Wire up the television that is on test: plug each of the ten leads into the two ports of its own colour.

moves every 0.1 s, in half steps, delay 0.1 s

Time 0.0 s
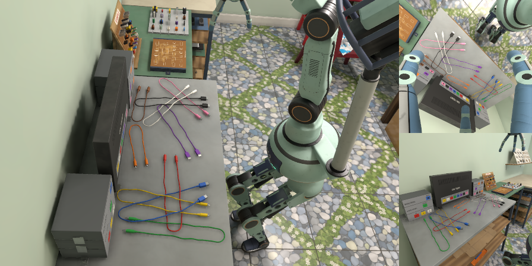C546 R537661548500600500526500403142t500418647i571541647m429541647e606633510

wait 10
B501503496
B505509485
B510517470
B514523459
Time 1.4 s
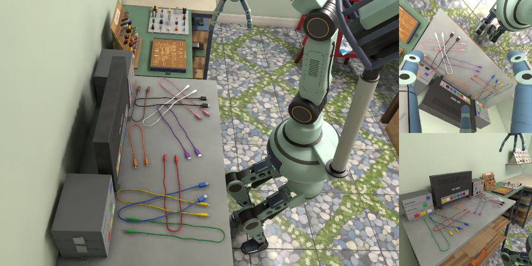C546 R538661549500600499523499403142t500418647i571541647m429541647e605633507

B516528452
B516528452
B515525455
B512519465
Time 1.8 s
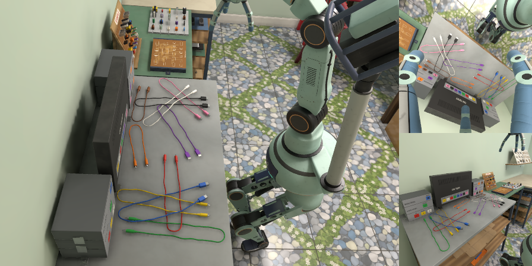C546 R539661545500600500508500400142t500418647i571541647m429541647e600633495

B507512478
hold
hold
hold
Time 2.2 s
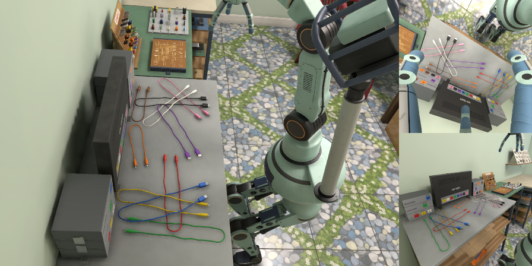C546 R540661544500600500503500400142t500418647i571541647m429541647e598633492

hold
hold
hold
hold
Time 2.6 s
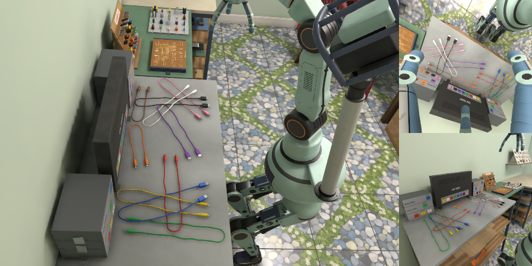C546 R540661545500600500503500400142t500418647i571541647m429541647e599633492

R492498503508502503500t500508500i493496500m507496500
R481498504515502506500t500512500i490494500m510494500
R471512506516500504500t500511500i490494500m510494500
R465528510514500500500t500509499i491495499m509495499
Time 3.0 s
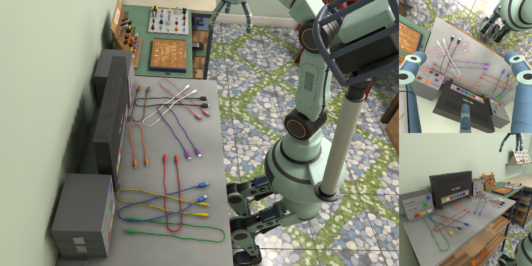C546 R537661546497600507502507400129t500427647i563536647m437536647e600633491

R460540513510500497500t500506500i491495500m509495500
R458544511508498497500t500505500i490495500m510495500
R460544511508498497500t500505500i490494500m510494500
R460546511506500497500t500507500i490494500m510494500
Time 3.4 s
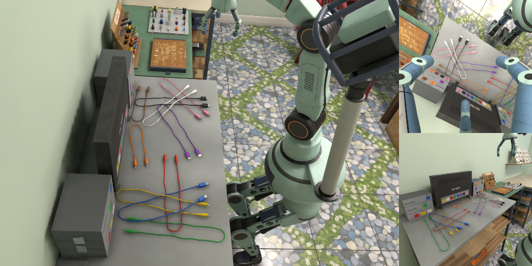C546 R528670548500599515503515401108t500435647i552530647m448530647e596634494

R462546511506498499500t500508500i490494500m510494500
R462548511506498499500t500508500i490494499m510494499
R462546511506498497500t500508500i490494496m510494496
R463546509506498497500t500508500i490494491m510494491
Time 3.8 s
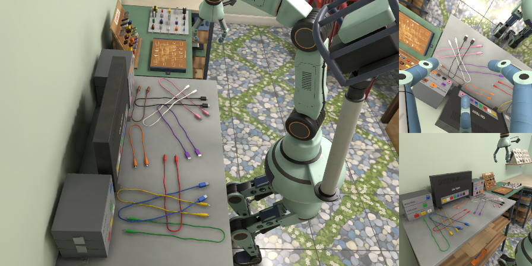C546 R520680551502598519504519402084t500444647i541523646m459523646e591635497

R462548511506498499500t500509500i488493487m512493487
R464548512506498499500t500510497i490494489m510494489
R464546512508498499500t500512493i490495494m510495494
R463548509508498499500t500512489i491495498m509495498
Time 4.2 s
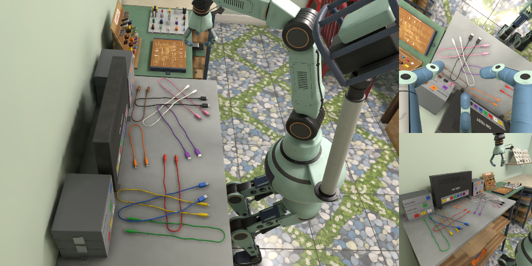C546 R512690554503597524506524403055t500456645i527515634m473515634e585637499

R465548510506498499500t500512489i491495500m509495500
R464548512506498499500t500511492i495497500m505497500
R464548512506498499500t500508496i496497500m504497500
R463548509508496499500t500506499
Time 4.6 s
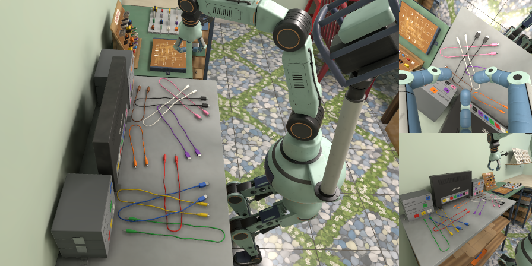C546 R504701556504595529508529405032t500471633i518511633m482511633e578640502

R463548509508496501500t500505500
R466548510506498501500t500505500i499500500m501500500
R466548510506498501500t500503499i499500499m501500499
R464548512508496501500t500503499i497499499m503499499
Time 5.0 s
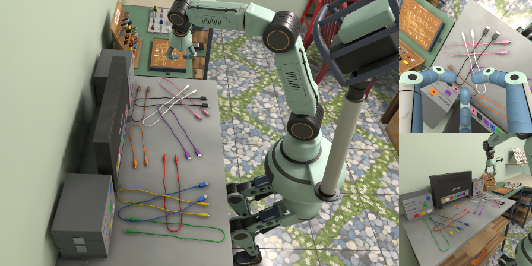C546 R495713559504594535510535407025t500477633i517510633m483510633e571644504

R464548512506496501500t500504500i500500499m500500499
R466548510506496501500t500502500i498499499m502499499
R466550510508496503500t500502500i501501500m499501500
R466548512508498503500
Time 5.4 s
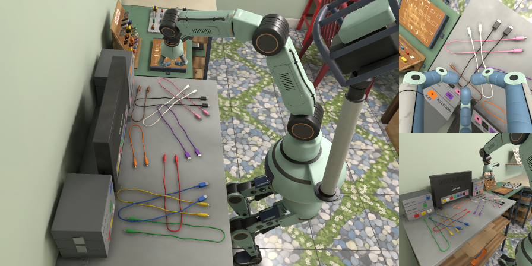C546 R487724562502592540512539409021t500480632i515509632m485509632e564649506

R466550512506496503500
R464550512506496503500i501500501m499500501
R466550510506496503500
R466550510506496503500
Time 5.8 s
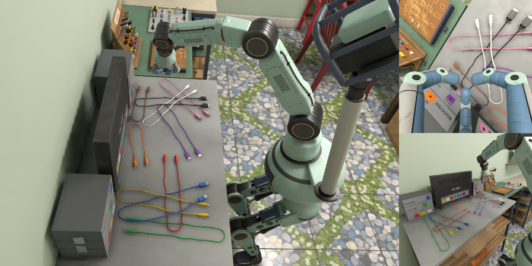C546 R480733564500590544514543411022t500481632i516510632m484510632e557655508

R468550512505496505500
R468550512505496505500
R468550510505496505500
R468550510505494505500
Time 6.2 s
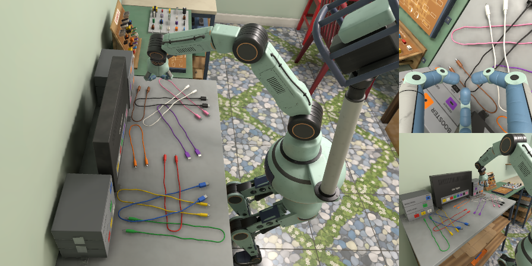C546 R472746567496588548515547413022t500481632i517510633m483509633e550661510

R470552510505494505500
R472552511505496505500
R474550511503496504500
R478548511503496504500
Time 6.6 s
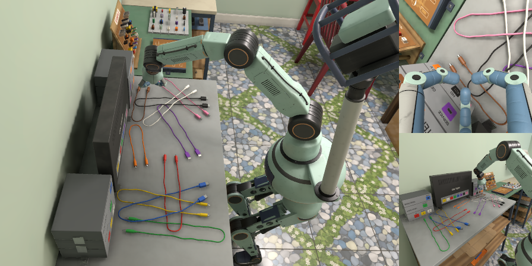C546 R466756569493586550517551415022t500481632i517509633m483509633e545668512

R484546512503496504500
R489538509
R496520503502498502500
R500506500
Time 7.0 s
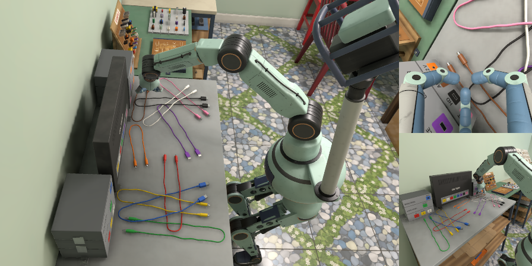C546 R462765571490585552517553417022t500481632i517509633m483509633e542673513

R500500500
hold
R499502504
R498516516
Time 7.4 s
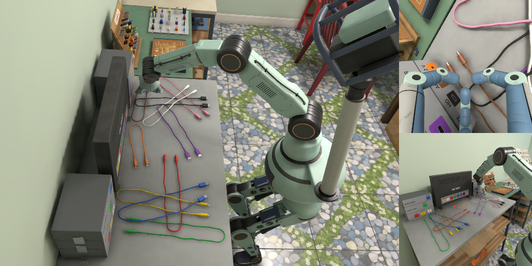C546 R462765571489585552517553417022t500481632i517509633m483509633e542673513

R496534530
R495542536
R494540533
R497534524
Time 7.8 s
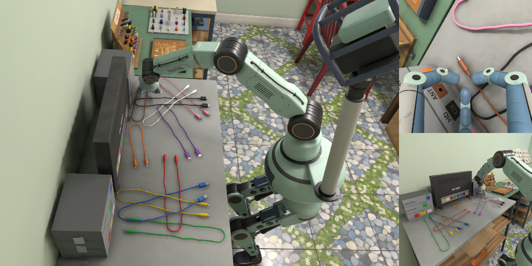C546 R461772578489585552518553417022t500481632i517509633m483509633e539679517

R499528510
R499518504
R500514500
hold
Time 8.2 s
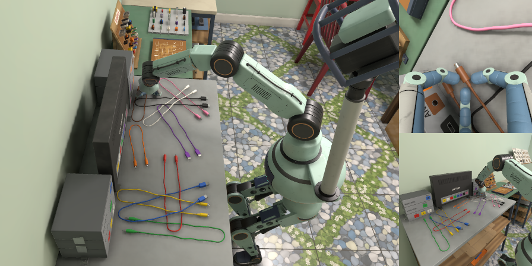C546 R461777580489585552517553417021t500481632i516508632m484509632e538682518

R500510502
Ri500503501m500502501
Rm500503501
Ri500504501
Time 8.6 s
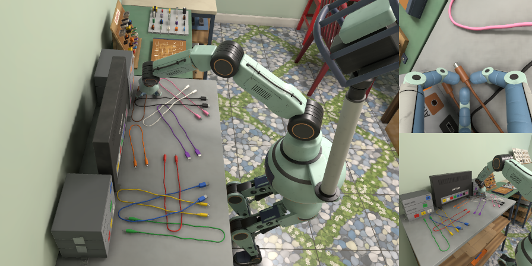C546 R461777580489585552518553417021t500481632i516508632m484508632e537682519

R500508502
R500506500m499504501
R500504500t500505500i496501501m504500501
R500502500i496499501m504499501
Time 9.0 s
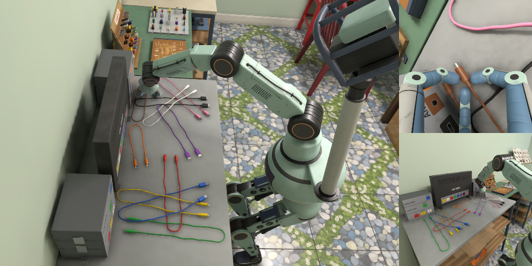C546 R461777580489585552518553417021t500482632i516508632m484509632e538682519

hold
Rt500498500i496498500m504497500
Ri495497500m505497500
Ri500500499
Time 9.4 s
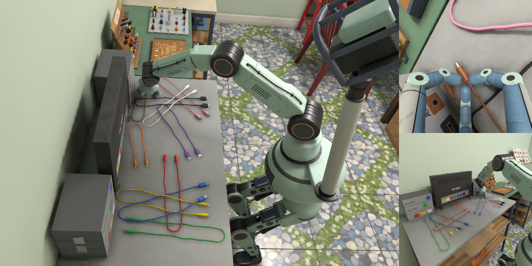C546 R461777580489585552518553417013t500483632i512506633m489506633e538682518

hold
Rt500503499i496499497m503499497
Rt500504499i494497497m504498496
hold
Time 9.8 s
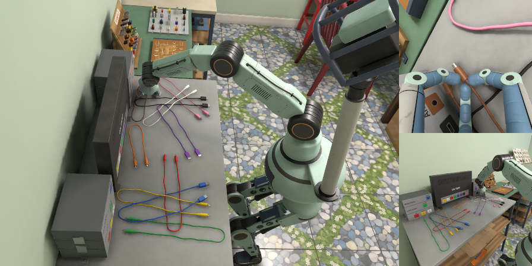C546 R461777580489585552517553417009t500484631i510506631m492504632e538682518

hold
R500496500i496498498
R502488500
R504480501
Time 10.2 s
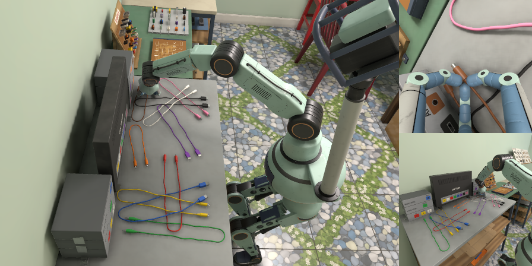C546 R461776580489585552518553417007t500486631i510505632m491504632e538681518

R506474501t500502500i496498498m504499498
R510466499
R516462500
R524460501i495498498m505498498
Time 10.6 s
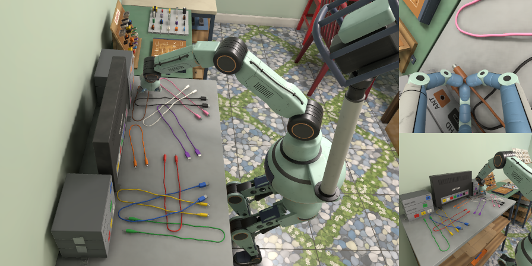C546 R463769580489585552518553417006t500487631i509505632m491504632e541676517

R528462502i495498497
R518474500t500501500m505498497
Rt500502500
Ri494498497
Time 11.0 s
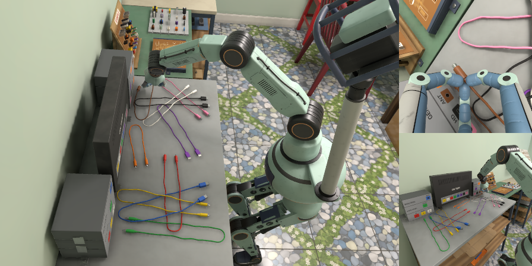C546 R467764580489585552517553417005t500488631i509504632m492503632e544670517

Rm506498497
hold
R506498501500498498500t500501500i493497496m508498496
R534488502504490497500t500504498i489496493m511496493
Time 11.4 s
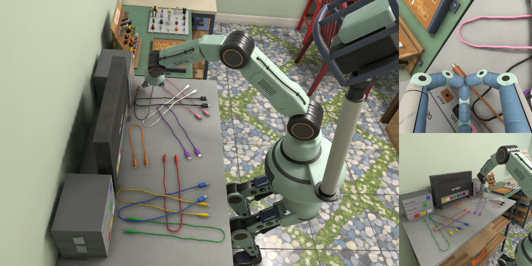C546 R469763580489585552519553418003t500490631i509503633m492502633e545670517

R568476505508480497500t500505497i488495491m512495491
R590468507511472495500t500505497i487495491m513495491
R597468510511468495500
R599474511508468497500
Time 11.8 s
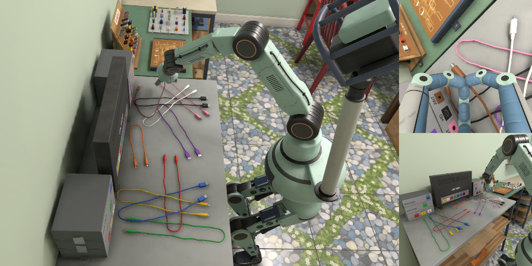C546 R488757582479580556538559429002t500491630i509502633m492502633e558655514

R599478513506468499500
R603486515504468499500
R605494515502468498500
R603500513498472500500
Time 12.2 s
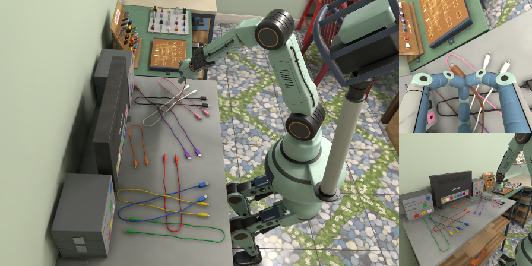C546 R507754585467579552552561441002t500491630i509502633m492501633e574644511

R605506513494474499500
R603514515492478499500
R599518513490482499500
R591516512490488499500
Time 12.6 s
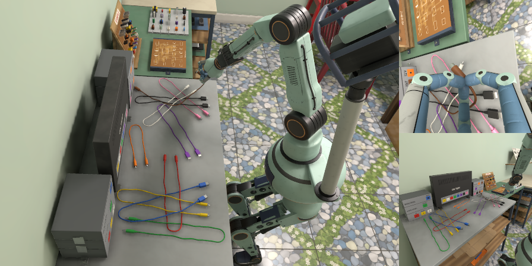C546 R530756588459581541562558448002t500491630i509502633m492501633e583640513

R575510510490492499500
R544504506t500505498
hold
hold
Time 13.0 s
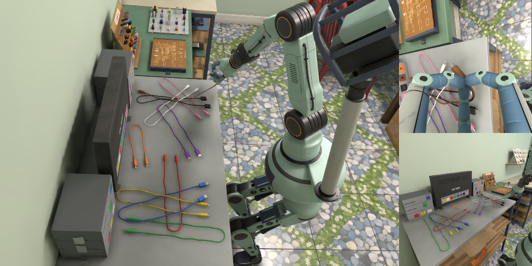C546 R540757590458583536564556448001t500491630i509502633m492502633e586639514

Rt500503499i490497493m511497493
hold
hold
R500500500
R501488510502500502500
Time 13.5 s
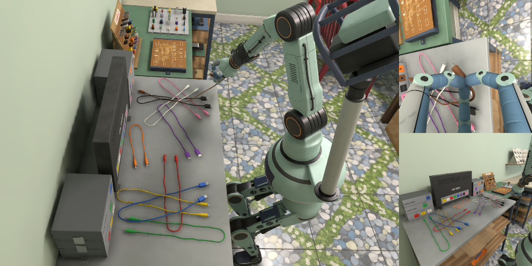C546 R540757590458583536564556447001t500492631i509503633m492502633e586639514

R500468528507502505500
R499450542513504506500
R500440548515504506500
R501432553515506508500
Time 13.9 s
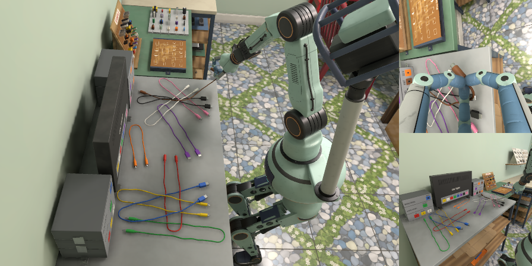C546 R540747598456578544561562451001t500492631i509503633m492502633e588638512

R504428551517506508500
R504432547517506508500
R505440539513504506500
R503456527510502503500
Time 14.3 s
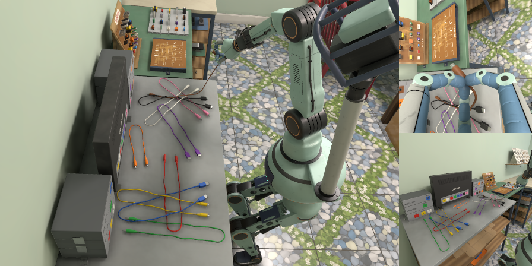C546 R540734607453571553556570456001t500492631i509503633m492502633e591636509

R502478512
hold
hold
hold
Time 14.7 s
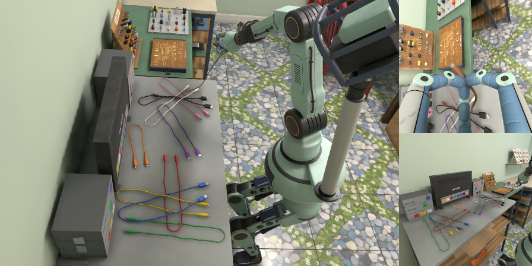C546 R541730610453569556555572457001t500492631i509503633m492502633e592636508

R471482492501490504500
R440466484501480506500
R418476477499472504500
R407494474496468501500
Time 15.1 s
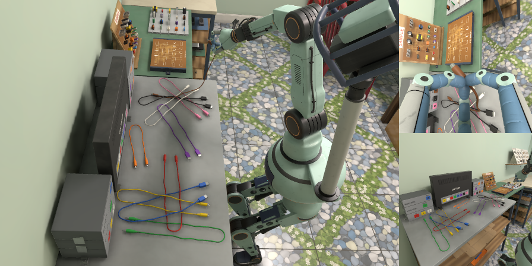C546 R529725607444567549558574465001t500492631i509503633m492502634e591636508

R401504473494468501500t500503498i489496492m511496492
R399510473494468501500t500504497i488495491m512495491
R401512473494468501500t500505497i487495490m514495490
R399516473492468499500i486494490
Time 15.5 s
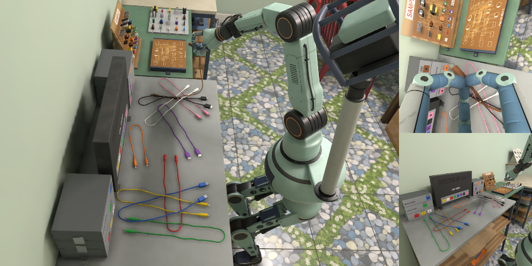C546 R507726600435569532565572477001t500492631i509503633m492502633e584640515

R398520475494470499500
R398522475494470499500
R398524475496470498500
R400528479496472498500
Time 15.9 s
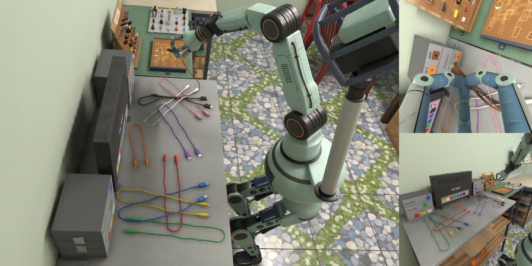C546 R482732593431572512571570491001t500492631i508503634m492502634e574648524

R400536481496474498500
R405542484498476498500
R417546487498480500500
R435544492498486500500
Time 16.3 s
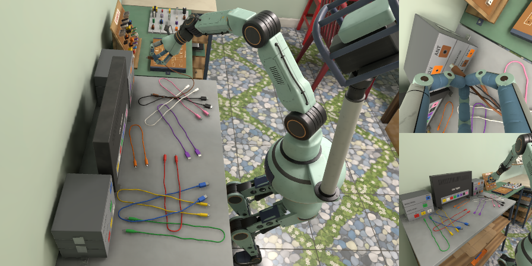C546 R464740590432573500573568501001t500492631i508502634m492502634e562660532

R464528497500492500500
hold
R500500500
hold
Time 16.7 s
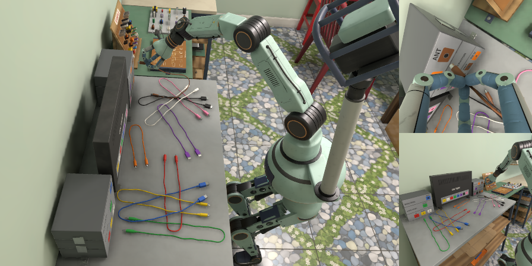C546 R459743589432573497573568504001t500492631i508502634m492502634e558665534

hold
hold
R492500503500502500500
R483498506502504502500
R477498507
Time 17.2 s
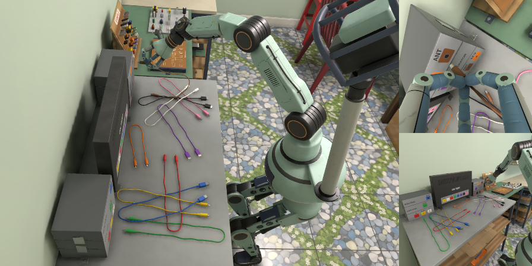C546 R458743590432573498573568503001t500492631i508502634m492502634e558666534

R479498507502502500500
R486502502502502500500
R490504497
R493504495
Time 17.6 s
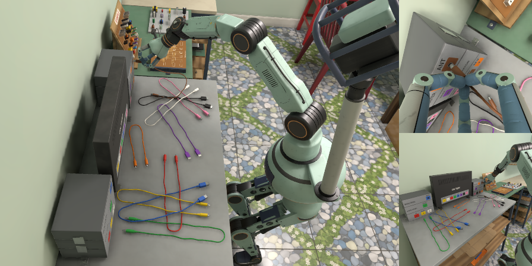C546 R454743590431573500573569503001t500492631i508502634m492502634e556668535

R494506497
R494502499500500502500
R494498501499500506500
R492494503499500508500
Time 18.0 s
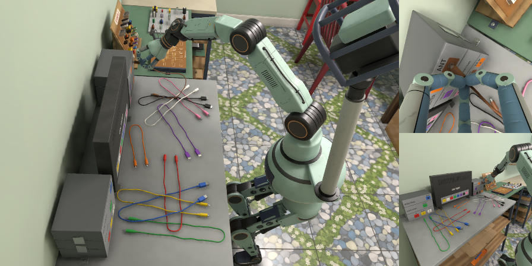C546 R453744590430572500572570503001t500492631i508503634m492502634e555668535

R489492505501500508500
Rt500505497
R492496501
R492498499500500502500m515493489
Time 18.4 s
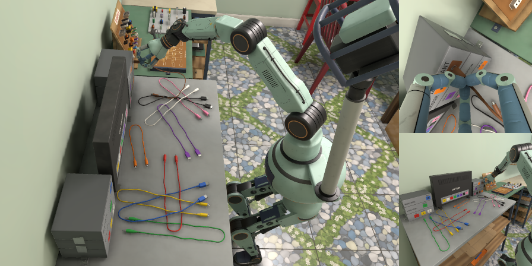C546 R452743591428569500569572503001t500493631i508503634m492503634e556668535

hold
hold
R488500498499500506500t500506495i484492487m517492487
R484500498500500512500t500509493i480490483m520490483
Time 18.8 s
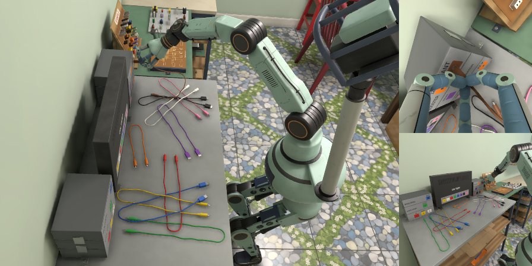C546 R452742591427568500568573503001t500493631i508503634m492503634e556668535

R480500497500500512500t500509493i480490482m521489482
R474500499499500510500
R472502498499500506500i479489482
R474502499
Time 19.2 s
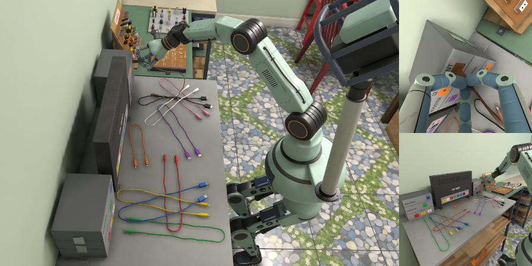C546 R450742591422563499563578502000t500494630i508504634m492504634e555669536

R474500499
hold
hold
hold
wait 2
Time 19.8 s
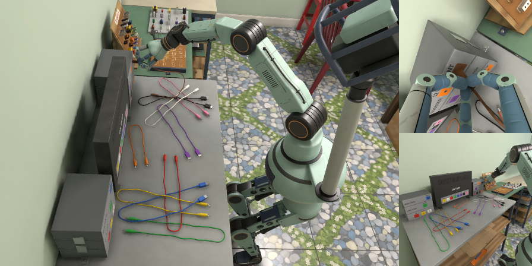C546 R450742590422563500563578502001t500495629i508505634m491505634e555669536

hold
R488502500t500506495i481489484m520488484
R498502500t500503497i485491488m517490488
R502500500t500501499i487493491m514492491
R504500501t500501499i488494492m513493492
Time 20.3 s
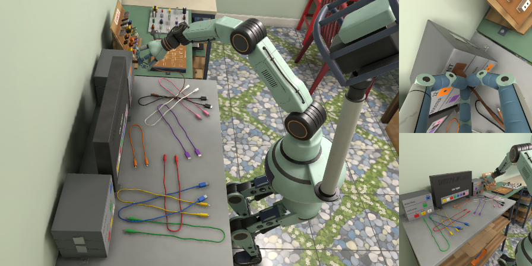C546 R450743590422562500562578502000t500494630i508504634m492504634e556668535

R504500501t500498500i493497494m508497494
R504500499t500493501i501503497m499503497
R504498499t500489502i507507498m493507498
R506498501t500490502i508508499m491508499
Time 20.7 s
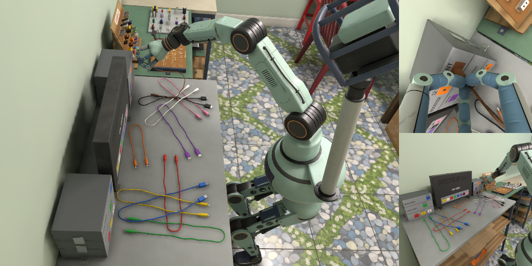C546 R451742590422562500562578502007t500487631i510505632m491505632e556668535

R508498501i508506500
R508496499i504502500m496502500
R510490499i501500500
R512484500498502502500
